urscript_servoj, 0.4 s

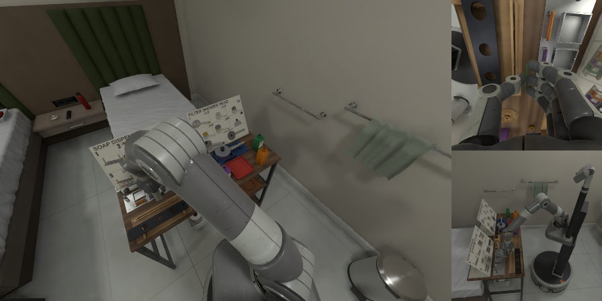R joints -57 40 -6 95 -8 49 5, 431 464 81, 4 2 -100, 87 50 4, 0, tips 0 -12 176, 30 10 178, 0 11 178, -30 9 178. Torso joints 761. Base. Camera 19 151 823, 67 -6 -74, -8 -100 0
servoj([-0.9869, 0.7044, -0.1120, 1.6655, -0.1398, 0.8578, 0.0940])
rq_move(255)
set_thumb([0.000, -0.012, 0.176])
set_index([0.030, 0.010, 0.178])
set_middle([0.000, 0.011, 0.178])
set_ring([-0.030, 0.009, 0.178])
set_torso([0.761])
set_base([0.000, 0.000, 0.0000])

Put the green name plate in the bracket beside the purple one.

servoj([-0.9028, 0.7533, -0.1086, 1.6168, -0.1330, 0.7983, 0.0315])
set_thumb([0.000, -0.009, 0.175])
set_index([0.030, 0.008, 0.178])
set_middle([0.000, 0.008, 0.177])
set_ring([-0.030, 0.008, 0.178])
set_base([0.000, 0.000, 0.0003])
